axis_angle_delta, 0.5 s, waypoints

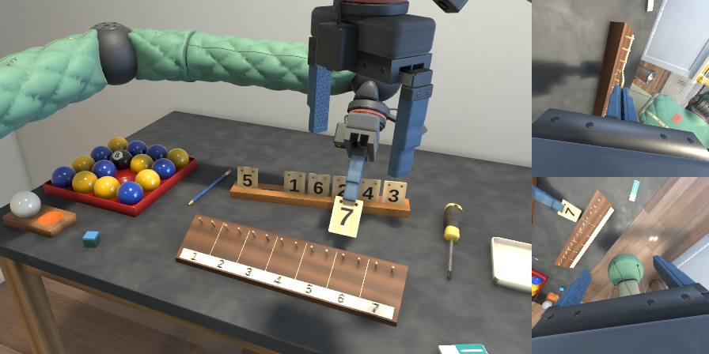R 638 -68 1142, 0 0 -100, 0 -100 0, 110. L 788 83 956, -51 -38 -77, -59 -49 64, 2. Camera 353 -362 1316, 46 75 -48, 85 -52 0

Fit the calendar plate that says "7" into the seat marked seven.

right position: 0.0 0.0 0.0; rotation: 0.50 -0.72 0.47 0.1
left position: -0.2 -9.2 -4.4; rotation: -0.66 0.73 -0.18 14.0; gripper: 0.0
